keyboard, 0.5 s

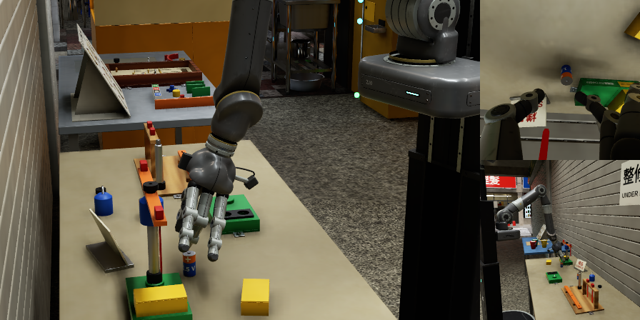R -112 622 1463, -38 92 -9, 22 0 -97, 57, tips 0 -41 176, 30 123 159, 0 39 178, -30 125 157. Base. Camera 714, 0 31 95, 100 1 0

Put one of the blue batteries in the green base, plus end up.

> d6 f3 s13 index 0 1 -1
